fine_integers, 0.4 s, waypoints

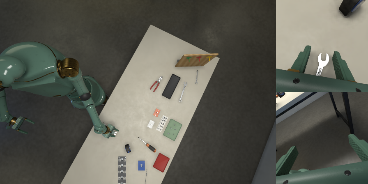R 357 -368 11, 59 69 -42, 67 -71 -23, 110. L 536 403 43, 37 45 -81, 76 -64 -1, 48. Base. Camera 416 616 1434, -15 3 -99, 17 98 1
35662,-36761,1134,-21463,-6833,-12206,11000,53636,40295,4342,-25070,-11606,-7939,4761,0,0,0

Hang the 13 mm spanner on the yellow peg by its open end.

35649,-36763,1108,-21463,-6835,-12209,11000,54231,39507,3350,-25137,-11510,-7960,4761,11,5,-6
